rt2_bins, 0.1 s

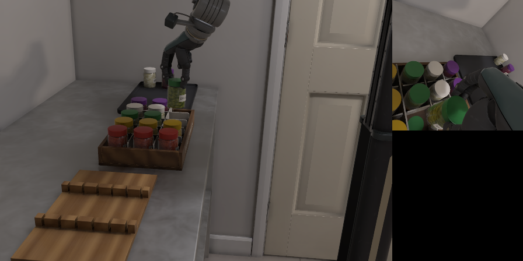R 441 -56 171, 0 0 -100, 70 -71 0, 39, tips 15 19 124, 24 73 125, 6 74 125, -10 42 56, -22 42 51. Base. Camera 316 1021 446, 6 -93 -36, -100 -8 3

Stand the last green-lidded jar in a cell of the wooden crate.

0 128 133 128 128 128 128 190 128 128 128 128 128 128 128 128 128 128 128 128 128 128 128 128 128 128
